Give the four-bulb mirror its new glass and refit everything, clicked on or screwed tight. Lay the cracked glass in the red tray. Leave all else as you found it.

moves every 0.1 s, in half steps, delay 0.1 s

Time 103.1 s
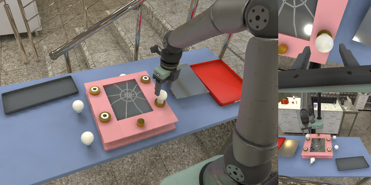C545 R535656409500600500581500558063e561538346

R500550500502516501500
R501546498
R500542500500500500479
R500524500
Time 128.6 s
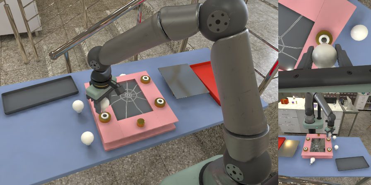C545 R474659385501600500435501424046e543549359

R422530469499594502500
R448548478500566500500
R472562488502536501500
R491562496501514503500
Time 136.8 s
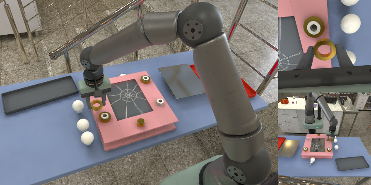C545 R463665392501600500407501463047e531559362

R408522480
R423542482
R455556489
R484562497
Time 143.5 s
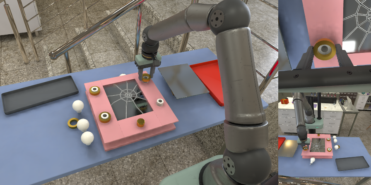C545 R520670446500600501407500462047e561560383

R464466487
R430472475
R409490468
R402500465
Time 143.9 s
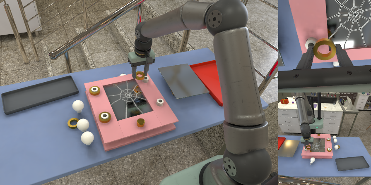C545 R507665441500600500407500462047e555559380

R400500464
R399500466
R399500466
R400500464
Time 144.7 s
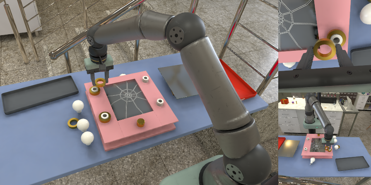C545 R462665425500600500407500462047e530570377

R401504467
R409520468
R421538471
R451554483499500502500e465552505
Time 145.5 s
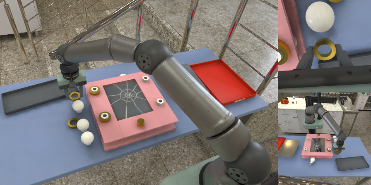C545 R440682418500600500407500462047e514589376

R500548500
R500528500
R500508500500500500512
hold
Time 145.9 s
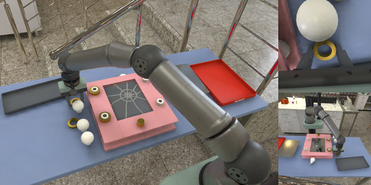C545 R440690417500600500407500462050e512594377

hold
hold
hold
hold
R499478502
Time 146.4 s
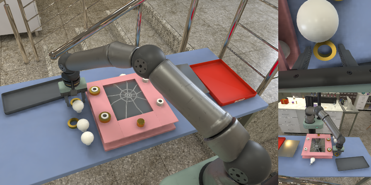C545 R440690417500600500407500462059e512594377

R500456500
R500442500
R500442500
R502440501
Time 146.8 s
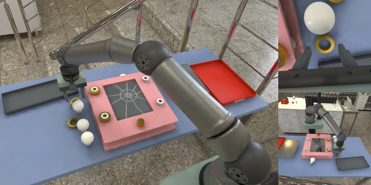C545 R440680417500600500407500462059e514590376

R508438501
R534438508
R560446513
R578464516
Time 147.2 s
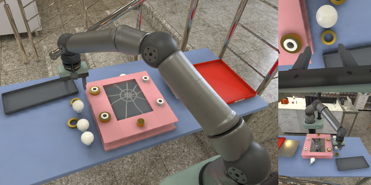C545 R447666419500600500407500462059e521578375

R580482517
R565492515
R544494508
R521498502
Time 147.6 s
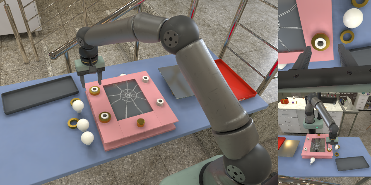C545 R461663422499600500407499462059e529570375

R506500501
hold
hold
R499522502
R499544502501500498500
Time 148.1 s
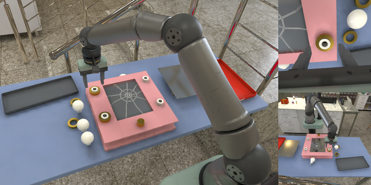C545 R462663422500600500407500462059e531568375

R499550502
R500540500
R500524500
hold
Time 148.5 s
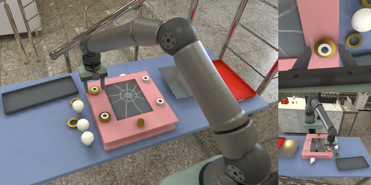C545 R462673422501600500407501462059e528572377

hold
R500500500500500500460
R500500500500500500460
R500500500500500500460
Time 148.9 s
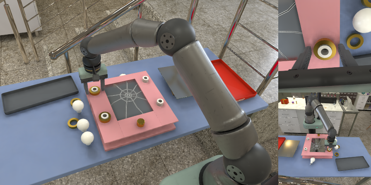C545 R462673422501600500407501462050e528573377

R500500500500500500490
R500498500500500500490
R500494500500500500490
R500490500
R500482500e510494502
R500478500
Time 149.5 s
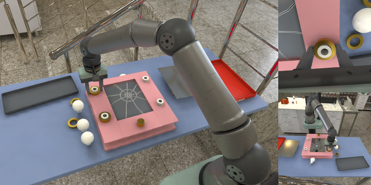C545 R462672422500600500407501462047e529572377

R502488501
hold
hold
hold
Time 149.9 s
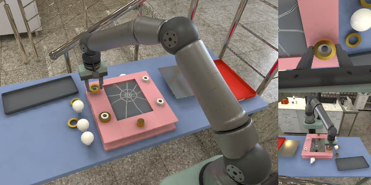C545 R462670422501600500407501462047e530571377

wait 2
R489482491
R474466478
R451472457
R433490443
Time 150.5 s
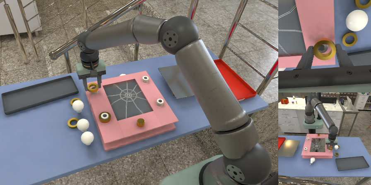C545 R458665419500600500407500462047e527570374

R425500436
R423500435
R423500435
R425506436
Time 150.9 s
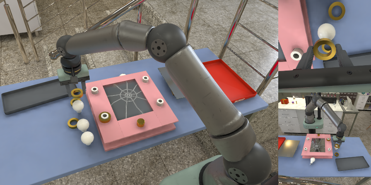C545 R442665405501600500407501462047e517575368

R435526444
R449548456
R471560477
R492560492
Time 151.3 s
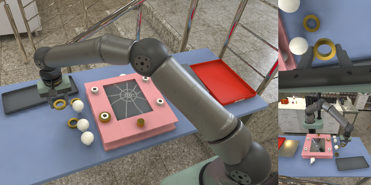C545 R429672394501600500407501462047e508584364

R500560500
R500560500
R500556500
R502546501
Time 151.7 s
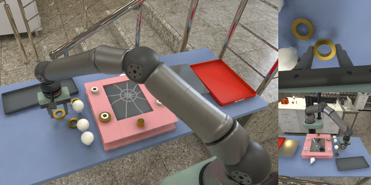C545 R429684394501600500407501462047e506588365

R502526501
R500508500500500500512
hold
hold
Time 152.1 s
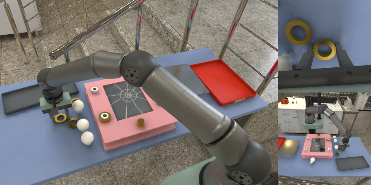C545 R429690394501600500407501462059e505592366

hold
hold
hold
R500476500
R500452500
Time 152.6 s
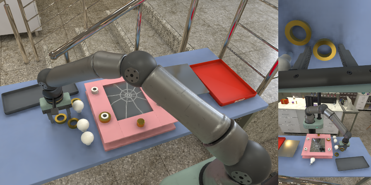C545 R429690394501600500407501462059e505592366

R500440500
R500438500
R505434498
R515432496e527458498
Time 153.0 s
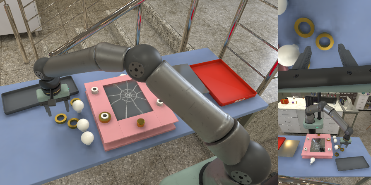C545 R429675393500600500407501462059e508583364

R544442493
R574456490
R593474485
R600488484
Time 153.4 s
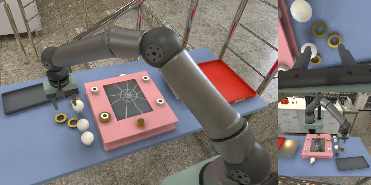C545 R443665391500600501407500462059e520568363

R600494484
R598494483
R598496483
R593494485
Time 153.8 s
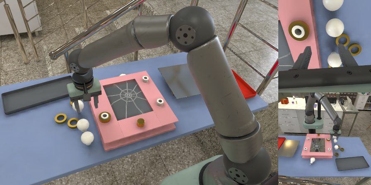C545 R463664388500600500407500462059e531557360

R573496488
R550498491
R524498495
R507498499
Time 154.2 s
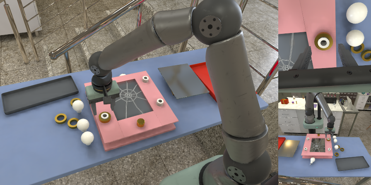C545 R477663385500600500407500462059e542548356

hold
hold
R498524499
R498546499499502502500
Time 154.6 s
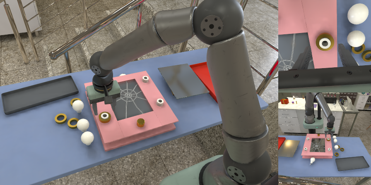C545 R477663386500600500407501462059e542548356

R497550501
R500540500
R501524498
hold
